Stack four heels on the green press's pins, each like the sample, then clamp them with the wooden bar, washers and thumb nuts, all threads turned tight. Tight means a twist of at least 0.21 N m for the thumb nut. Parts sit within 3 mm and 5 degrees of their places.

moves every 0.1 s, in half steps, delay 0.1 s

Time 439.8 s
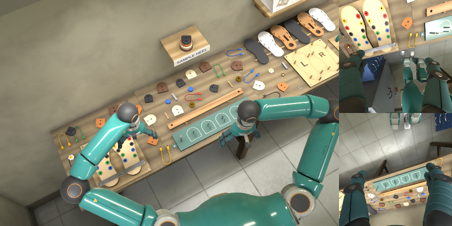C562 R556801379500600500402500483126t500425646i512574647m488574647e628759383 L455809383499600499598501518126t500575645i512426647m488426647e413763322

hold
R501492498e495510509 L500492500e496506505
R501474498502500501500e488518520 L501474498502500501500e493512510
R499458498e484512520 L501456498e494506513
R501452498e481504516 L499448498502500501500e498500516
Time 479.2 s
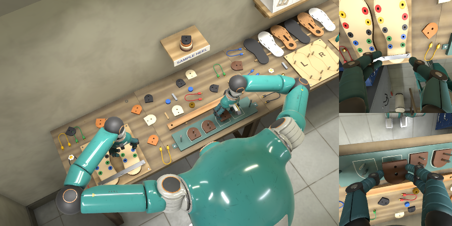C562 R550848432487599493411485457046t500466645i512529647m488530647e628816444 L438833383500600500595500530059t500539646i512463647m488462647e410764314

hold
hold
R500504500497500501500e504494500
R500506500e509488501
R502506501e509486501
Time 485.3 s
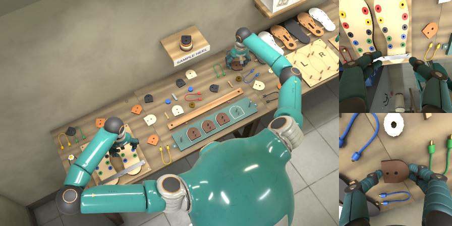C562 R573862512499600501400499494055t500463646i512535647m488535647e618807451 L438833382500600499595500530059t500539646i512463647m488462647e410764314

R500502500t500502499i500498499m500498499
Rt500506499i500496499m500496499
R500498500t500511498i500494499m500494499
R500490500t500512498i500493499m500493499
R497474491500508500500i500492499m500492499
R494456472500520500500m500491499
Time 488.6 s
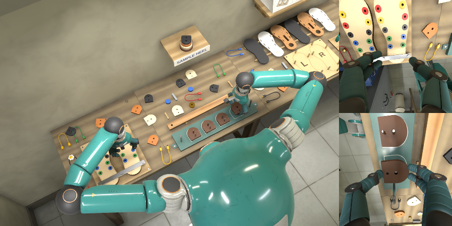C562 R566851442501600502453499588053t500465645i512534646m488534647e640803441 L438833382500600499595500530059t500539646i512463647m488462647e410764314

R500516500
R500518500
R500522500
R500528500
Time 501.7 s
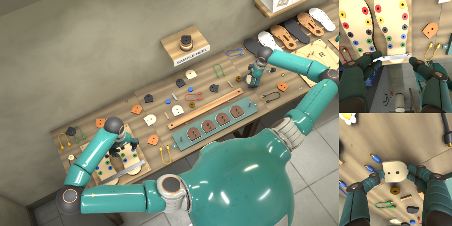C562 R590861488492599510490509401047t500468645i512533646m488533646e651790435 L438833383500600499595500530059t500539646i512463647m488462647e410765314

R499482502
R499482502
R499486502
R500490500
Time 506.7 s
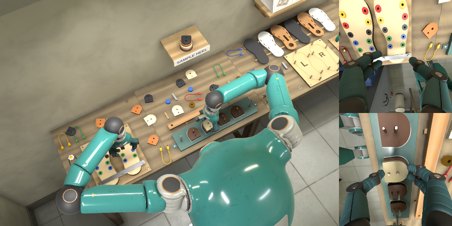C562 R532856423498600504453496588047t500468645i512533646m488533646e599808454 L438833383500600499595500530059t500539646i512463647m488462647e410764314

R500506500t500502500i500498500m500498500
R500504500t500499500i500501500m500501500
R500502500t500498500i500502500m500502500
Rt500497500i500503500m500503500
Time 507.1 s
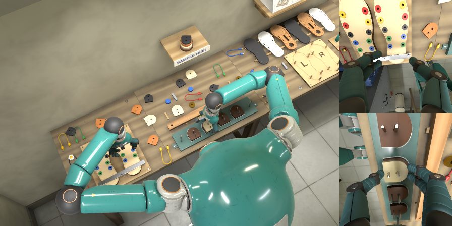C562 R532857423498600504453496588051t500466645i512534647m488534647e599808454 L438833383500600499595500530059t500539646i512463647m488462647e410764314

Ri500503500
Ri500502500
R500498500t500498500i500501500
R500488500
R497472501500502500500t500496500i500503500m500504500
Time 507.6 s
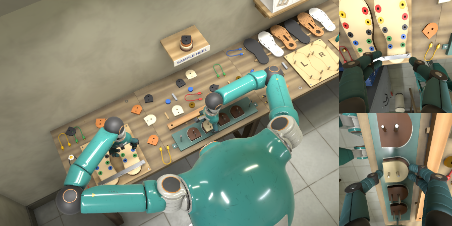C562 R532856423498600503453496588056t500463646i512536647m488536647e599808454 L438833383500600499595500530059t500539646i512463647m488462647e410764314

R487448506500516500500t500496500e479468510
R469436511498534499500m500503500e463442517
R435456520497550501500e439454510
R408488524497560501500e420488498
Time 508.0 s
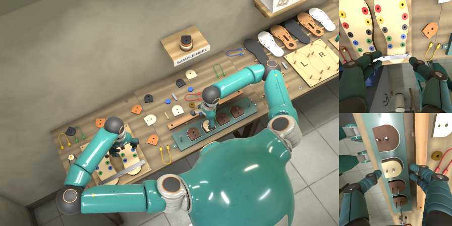C562 R524845426498600503475496597062t500460645i512539647m488539647e591799457 L439833382500600500595500530059t500539646i512463647m488462647e410764314

R396506525498562499500
R390510527498562499500
R387508524498560499500
R386508522500560500500
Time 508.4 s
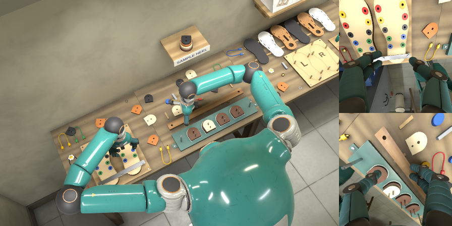C562 R500847431501600502522498598062t500460645i512539647m488539647e570800453 L438833383500600499595500530059t500539646i512463647m488462647e410765314

R387506517500558500500
R388506515500558500500
R387506513501560498500
R391510510503560499500
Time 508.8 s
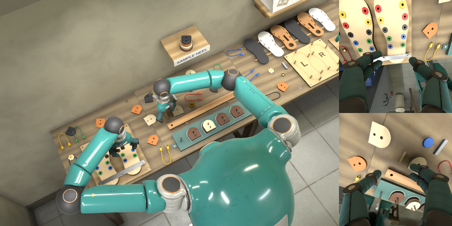C562 R476848435503600501562497578062t500460645i512539647m488539647e548799442 L438833383500600499595500530059t500539646i512463647m488462647e410765314

R415520507503552499500
R443528504502542501500
R470526502502526501500
R489518502502514501500
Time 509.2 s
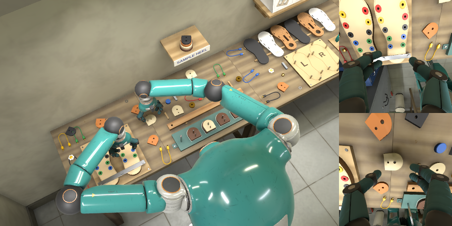C562 R462852436504600501584496555062t500460645i512539647m488539647e534798431 L438833383500600499595500530059t500539646i512463647m488462647e410765314

R497510501
hold
hold
hold
hold
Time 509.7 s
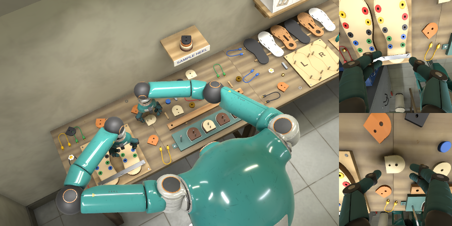C562 R461853436503600502585497553062t500460645i512539647m488539647e534798431 L438833383500600499595500530059t500539646i512463647m488462647e410764314

R501508503
R497518505500498500500
R497526505
R498530503502498501500
R500528500
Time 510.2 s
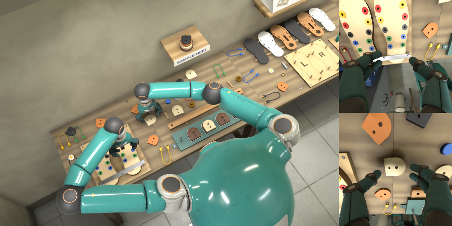C562 R461858437503600502584497554062t500460645i512539647m488539647e534801429 L438833382500600499595500530059t500539646i512463647m488462647e410764314

R501524498e499504497
R500516500e499500497
R500508500t500504500i500496500m500496500e498502499
R500506500t500505500i500495500m500495500
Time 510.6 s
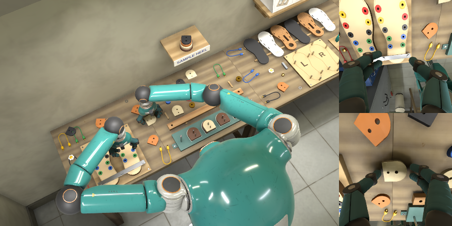C562 R461862437503600502584496554062t500460645i512539647m488539647e534802429 L438833382500600499595500530059t500539646i512463647m488462647e410764314

R500504500t500505500i500495500m500495500
Rt500505500i500495500m500495500
Rt500505500i500495500m500495500
Rt500505500i500495500m500495500
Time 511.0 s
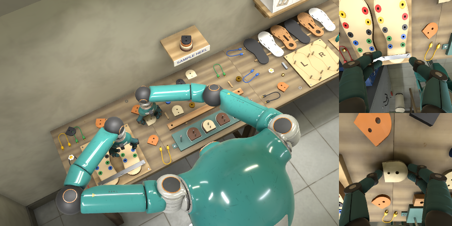C562 R461862437502600502584497554053t500463646i512533647m488534647e534802429 L438833382500600499595500530059t500539646i512463647m488462647e410764314

Rt500505500i500495500m500495500
R502502501t500501500i500499500m500499500
R502496501t500504499i500498499m500498499
R502484501499498497500t500509499i500495499m500495499
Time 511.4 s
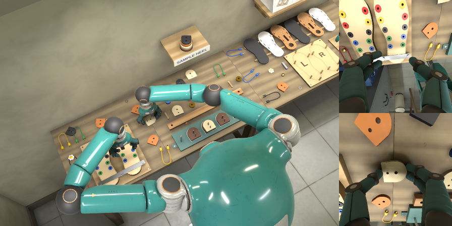C562 R461862437502600502584497554050t500464646i512531647m488531647e534802429 L438833382500600499595500530059t500539646i512463647m488462647e410764314

R508458498500484500500t500512497i500493498m500492498
R522436492500468500500t500511498
R546434484500454500500i500491498m500491498
R568444475497442501500
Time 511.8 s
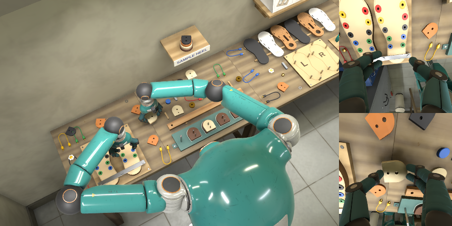C562 R466851435502600503570497571048t500466645i512530646m488531646e539798436 L438833382500600500595500530059t500539646i512463647m488462647e410764314

R583458468497436501500e572494558
R589468465498436499500
R593476463498436499500
R593482460497436501500e570480543
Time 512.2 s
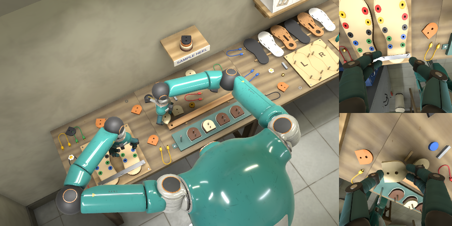C562 R485843427501600503529497596047t500466645i512530646m488530646e555798447 L438833383500600500595500530059t500539646i512463647m488462647e410764314

R594488458498436499500e567474536
R592492457498438499500e562490526
R586504458498436499500e558504521
R580516461498438499500
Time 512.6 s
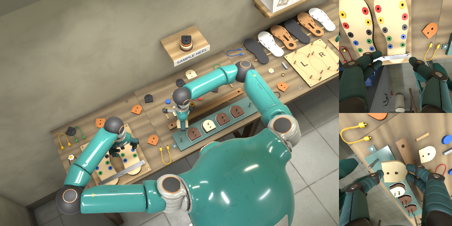C562 R505842418500600502481498598047t500466645i512530646m488530646e569795454 L438833382500600499595500530059t500539646i512463647m488462647e410764314

R556526472498450499500
R531532485498466499500
R514528493498482499500
R504516498498492499500
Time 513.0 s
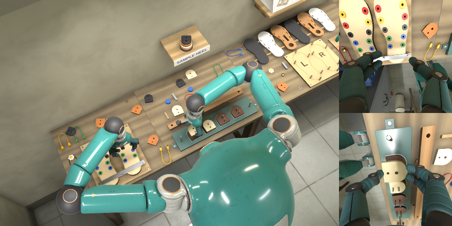C562 R514848414500600501455499589047t500466645i512530646m488530646e575799455 L438833383500600500595500530059t500539646i512463647m488462647e410764314

R500506500
hold
R500500500500500500500
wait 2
R498502503502500501500
R497504505
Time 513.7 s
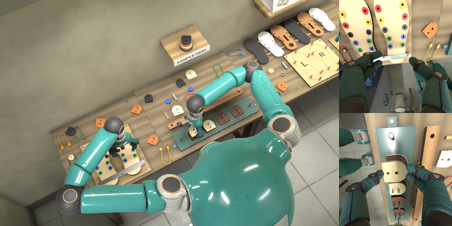C562 R514849414500600501454499589047t500466645i512530646m488530646e575799455 L438833383500600499595500530059t500539646i512463647m488462647e410764314

R498504503
R499504502
R500506500
R500506500
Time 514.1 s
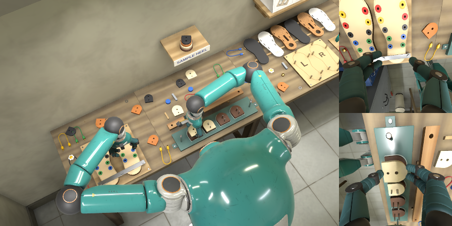C562 R514850415500600502454498589047t500466645i512530646m488530646e575800455 L438833383500600499595500530059t500539646i512463647m488462647e410764314

R500506500
R500508500
R500510500
R500514500
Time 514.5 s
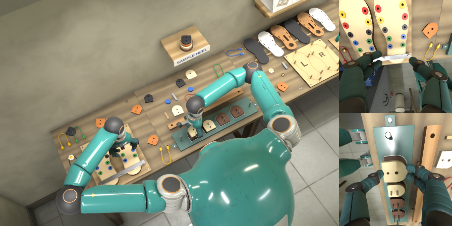C562 R514852415500600502454498589047t500466645i512530646m488530646e576801454 L438833383500600499595500530059t500539646i512463647m488462647e410764314

R500520500
R500522500
R500516500
R500510500t500508499i500494499m500494499
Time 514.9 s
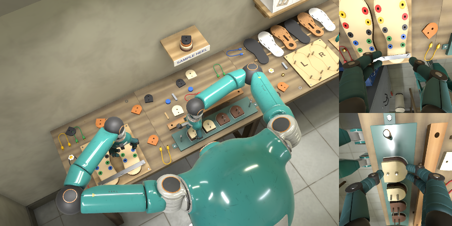C562 R514856415500600502454499589047t500466645i512530646m488530646e576803454 L438833383500600499595500530059t500539646i512463647m488462647e410764314

R500506500t500503500i500498500m500498500
R500506500t500499500i500501500m500501500
Rt500498500i500502500m500502500
Rt500497500i500503500m500503500
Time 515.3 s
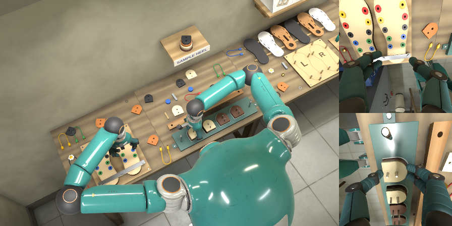C562 R514857415500600502454498589050t500464646i512531646m488532647e576804454 L438833383500600499595500530059t500539646i512463647m488462647e410764314

hold
Ri500502500m500502500
R500498500t500501500i500503500m500503500
R500490500t500501500
R499476502
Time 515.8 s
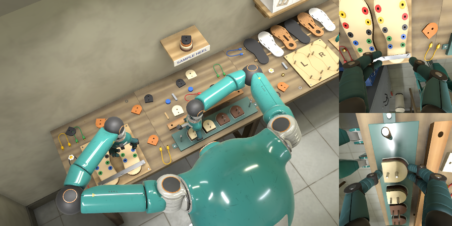C562 R514857415500600502454498589055t500463646i512535646m488535647e576803454 L438833383500600499595500530059t500539646i512463647m488462647e410764314

R498448511501510498500
R494432524501524498500
R481454555500542500500
R468488582500558500500
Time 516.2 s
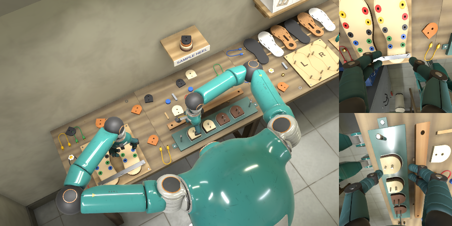C562 R512845421500600502470498595056t500463646i512536646m488536647e576797455 L438833382500600500595500530059t500539646i512463647m488462647e410764314

R460502591501566498500
R455502585503566499500
R456504564503560499500e477492495
R465508544502550501500
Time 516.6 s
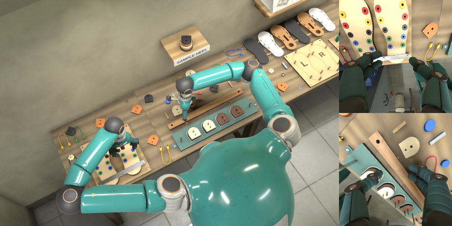C562 R502846439502600502518497598056t500463646i512536646m488536647e573796455 L438833383500600499595500530059t500539646i512463647m488462647e410764314

R478516524502532501500
R492524509502516501500
R499516502502506501500
hold
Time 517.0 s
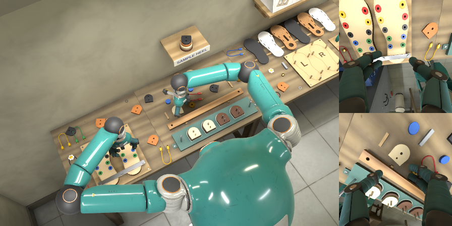C562 R499849442502600503534497594056t500463646i512536646m488536647e571798454 L438833383500600499595500530059t500539646i512463647m488462647e410764314

R500500500500500500500
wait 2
B500503500
B500508500
B500514500
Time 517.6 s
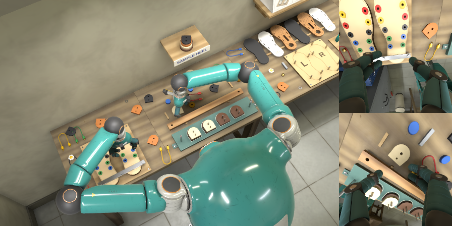C562 R499849442502600503534497594056t500463646i512536646m488536647e570798453 L438833382500600499595500530059t500539646i512463647m488462647e409764313

B500520500
B500525500
B500529500
B500532500
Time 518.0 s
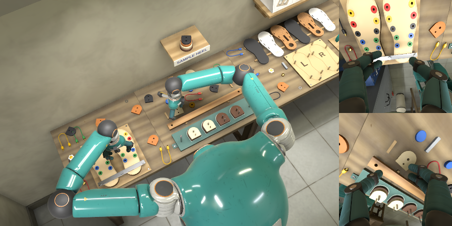C562 R491849437502600503534497594056t500463646i512536646m488536647e561798448 L430833378500600499595500530059t500539646i512463647m488462647e400764308

B500534500
B501535500
B501535500
B500534500
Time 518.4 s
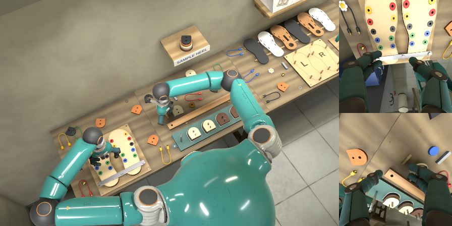C562 R477849430502600503534497594056t500463646i512536646m488536647e547798441 L416833371500600500595500530059t500539646i512463647m488462647e386764302

B500532500
B500529500
B500525499
B500521499
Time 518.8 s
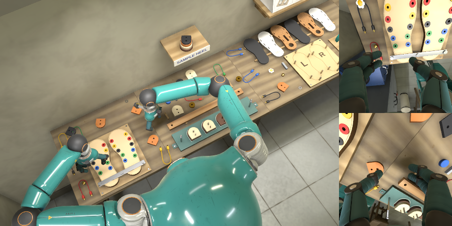C562 R465849424502600503534497594056t500463646i512536646m488536647e536798435 L404833365500600500595500530059t500539646i512463647m488462647e375764296

B500516500
B500510501
hold
hold
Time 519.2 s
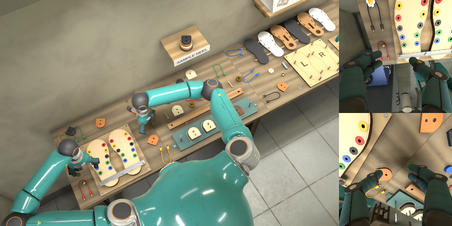C562 R459849421502600503534496594056t500463646i512536646m488536647e531798433 L398833362500600500595500530059t500539646i512463647m488462647e370764293

hold
hold
hold
R499488502t500499500i500501500m500501500
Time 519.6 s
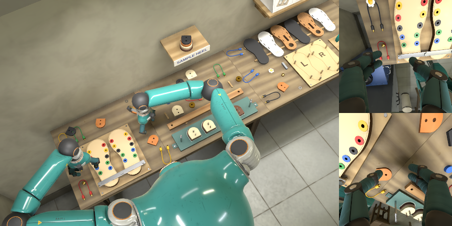C562 R460849421502600503534497594056t500463646i512536646m488536647e532798433 L399833362500600499595500530059t500539646i512463647m488462647e371764293

R497480512
R485486550
R469502585
R451510602
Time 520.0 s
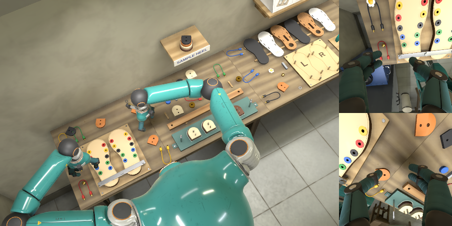C562 R457846429502600503534497594057t500462646i512536646m488536647e529796433 L399833362500600500595500530059t500539646i512463647m488462647e371764293

R441514602
R446518584503500499500
R458522558
R473520530
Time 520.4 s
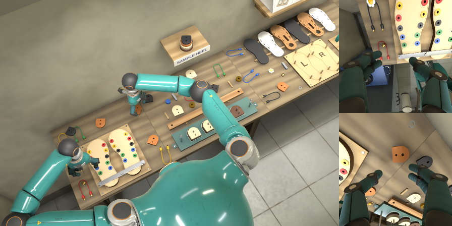C562 R446849448502600502535497594057t500462646i512536646m488537647e515794427 L399833362500600499595500530059t500539646i512463647m488462647e371764293

R490516512
R497508505
hold
R498500499
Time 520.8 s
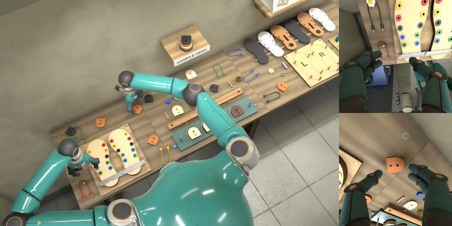C562 R444852451502600503535496594057t500462646i512536646m488537647e513795426 L399833362500600499595500530059t500539646i512463647m488462647e371764293

hold
hold
R500510500
R499520502498498499500
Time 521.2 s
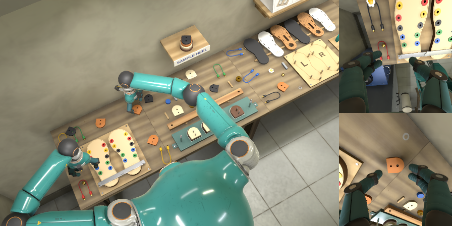C562 R443852451502600504535496594057t500462646i512536646m488537647e513795426 L399833362500600499595500530059t500539646i512463647m488462647e371764293

R499528502
R500532500
R500532500
R500526500
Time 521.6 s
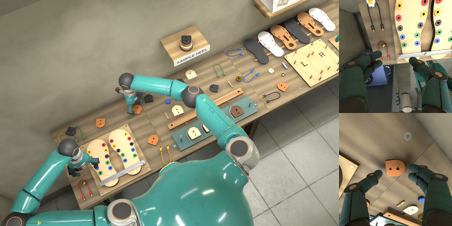C562 R443859451502600503534497594057t500462646i512536646m488537647e512799424 L399833362500600499595500530059t500539646i512463647m488462647e371764293

R500518500
R500512500t500504500i500496500m500496500
R500506500t500505500i500495500m500495500
R500504500t500505500m500495500
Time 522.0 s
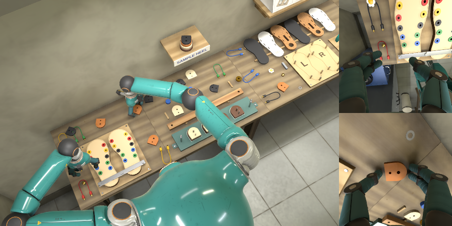C562 R443862452502600503534497594055t500463646i512535646m488535647e512800424 L399833362500600499595500530059t500539646i512463647m488462647e371764293

Rt500505500i500495500m500495500
Rt500505500i500495500m500495500
Rt500505500i500495500m500495500
Rt500506500i500495500m500495500
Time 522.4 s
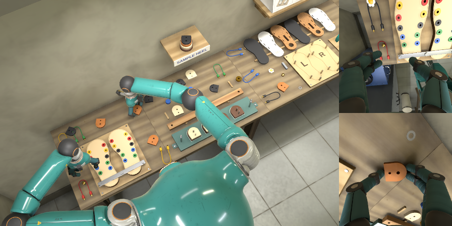C562 R443862451502600502534497594046t500467646i512529646m488530647e512800424 L399833362500600500595500530059t500539646i512463647m488462647e371764293

R503502502t500501500i500500501m500499500
R503496502t500505498i500498499m500497499
R504486500t500509498i500495499m500495499e507486507
R520466494500490500500t500511497i500492498m500492498
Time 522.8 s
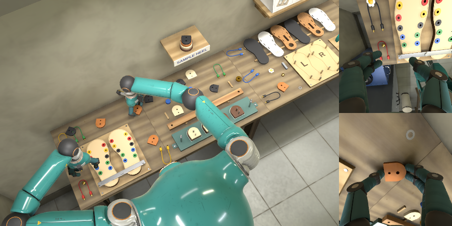C562 R444861452502600503534497594043t500468645i512528647m488529647e513799425 L399833362500600499595500530059t500539646i512463647m488462647e371764293

R544452488500480500500
R573460478500476500500t500510498i500492498m500491498
R598476470500474500500
R613486466498472499500
